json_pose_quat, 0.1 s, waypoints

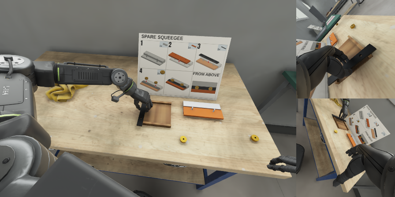R 343 -271 1007, 0 0 -100, 58 81 0, 81, tips 13 -10 103, 18 89 104, 3 90 105, -11 90 102, -24 88 86. L 452 225 905, 1 -3 -100, -29 96 -3, 19, tips 13 -22 104, 20 -54 105, 5 -54 105, -8 -34 53, -17 -33 48. Base. Head 27 49. Camera 123 35 1414, 59 29 -75, 45 -89 0
{"right": {"position": [0.343, -0.271, 1.007], "rotation": [0.000, -0.304, -0.953, 0.001], "gripper": 0.081, "thumb": [0.013, -0.010, 0.103], "index": [0.018, 0.089, 0.104], "middle": [0.003, 0.090, 0.105], "ring": [-0.011, 0.090, 0.102], "little": [-0.024, 0.088, 0.086]}, "left": {"position": [0.452, 0.225, 0.905], "rotation": [0.005, -0.145, 0.989, -0.016], "gripper": 0.019, "thumb": [0.013, -0.022, 0.104], "index": [0.020, -0.054, 0.105], "middle": [0.005, -0.054, 0.105], "ring": [-0.008, -0.034, 0.053], "little": [-0.017, -0.033, 0.048]}, "base": [0.000, 0.000, 0.000], "head": [0.463, 0.850]}

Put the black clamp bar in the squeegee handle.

{"right": {"rotation": [-0.004, -0.301, -0.954, 0.000]}, "left": {"rotation": [0.005, -0.141, 0.990, -0.016], "gripper": 0.004, "thumb": [0.014, -0.042, 0.097], "index": [0.018, -0.042, 0.102], "middle": [0.005, -0.045, 0.101], "ring": [-0.008, -0.034, 0.050], "little": [-0.017, -0.033, 0.044]}}
